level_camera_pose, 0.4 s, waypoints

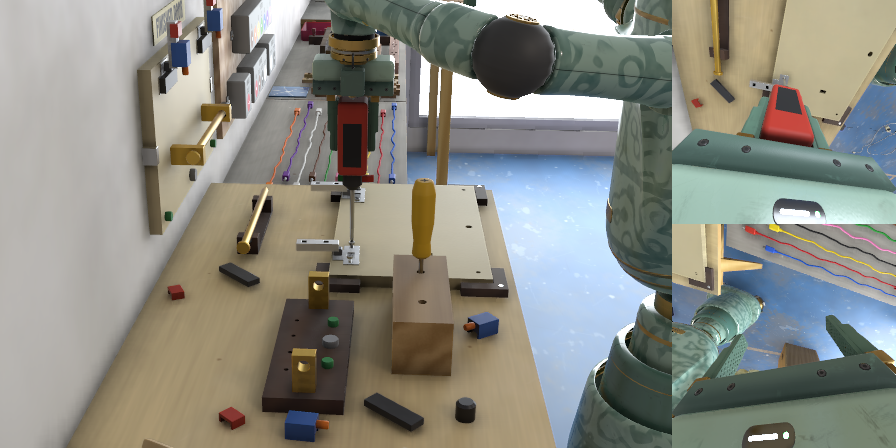R 219 312 1826, 0 100 -1, -44 1 90, 110. L 25 407 1298, 0 100 1, 100 0 -6, 42. Base. Camera 593, 0 38 92, 100 0 0
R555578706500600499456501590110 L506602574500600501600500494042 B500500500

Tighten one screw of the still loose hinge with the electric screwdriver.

R554578706501600499456501590110 L506604575500600501600500494031
